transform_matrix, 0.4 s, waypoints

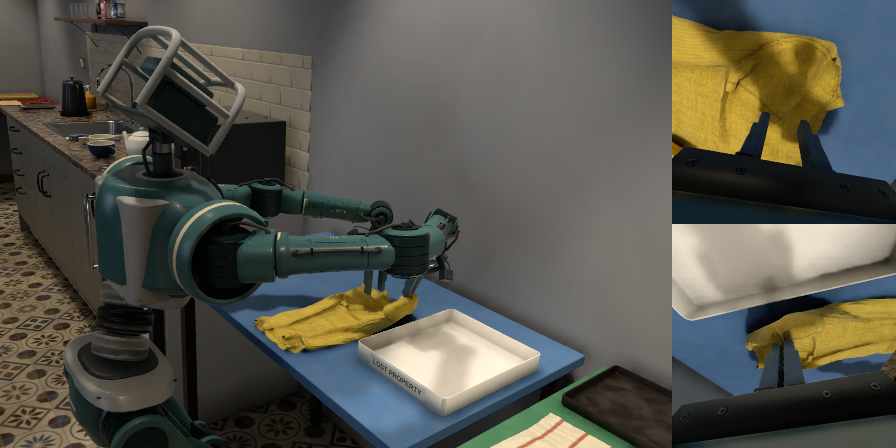R 571 -161 917, -1 38 -92, -100 -2 0, 3. L 601 -4 858, 0 1 -100, 100 1 0, 36. Base. Camera -388 -1090 1507, 58 75 -31, 80 -60 5
right matrix: 0.018 -1.000 -0.005 0.571 -0.924 -0.018 0.382 -0.161 -0.382 -0.002 -0.924 0.917; gripper: 0.003
left matrix: -0.008 1.000 0.002 0.601 1.000 0.008 0.009 -0.004 0.009 0.002 -1.000 0.858; gripper: 0.036
base: 0.000 0.000 0.000

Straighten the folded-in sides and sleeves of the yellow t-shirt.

right gripper: 0.000
left matrix: -0.011 1.000 0.000 0.602 1.000 0.011 0.016 -0.008 0.016 0.000 -1.000 0.817
